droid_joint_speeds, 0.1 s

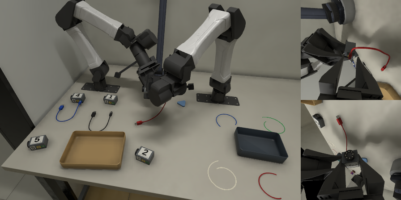R joints 90 -22 140 23 118 -36, 164 -28 101, 47 56 -68, -72 -21 -67, 40. L joints 40 12 107 61 31 -28, 191 16 117, -54 -66 -52, 66 5 -75, 36. Camera 803 100 565, -76 -14 -63, -17 99 0

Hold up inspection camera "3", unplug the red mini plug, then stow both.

[0.00, 0.00, 0.00, 0.00, 0.00, 0.00, 0.60, 0.04, -0.01, 0.06, -0.12, 0.00, 0.09, 0.52]
